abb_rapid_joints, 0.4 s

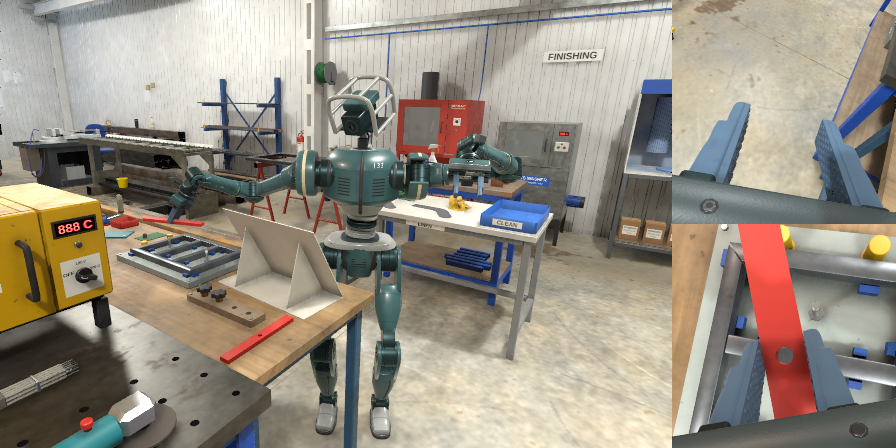R joints -54 48 80 103 -139 96 60, 117 -745 168, -6 -53 -85, -99 14 -2, 30. L joints 118 72 -93 116 -106 60 40, 535 289 396, 83 -17 -53, -19 -98 1, 49. Torso joints 433. Base. Camera 1632 16 619, -96 -7 -28, -8 100 2
T_ROB_R: MoveAbsJ [-54.1,48.1,79.6,102.7,-139.3,95.8,60.3], vmax, fine, tool0;
T_ROB_R: g_MoveTo 29.9;
T_ROB_L: MoveAbsJ [117.7,72.0,-92.7,115.7,-105.6,59.8,40.2], vmax, fine, tool0;
T_ROB_L: g_MoveTo 49.3;
Set_torso [433.4];
Set_base [0.0,0.0,0.0];

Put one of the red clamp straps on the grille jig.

T_ROB_R: MoveAbsJ [-49.1,38.1,81.1,118.2,-131.3,93.0,34.9], vmax, fine, tool0;
T_ROB_R: g_MoveTo 0.3;
T_ROB_L: MoveAbsJ [117.6,72.2,-92.8,115.8,-105.7,59.5,40.2], vmax, fine, tool0;
Set_torso [434.6];
Set_base [0.1,-0.3,0.0];
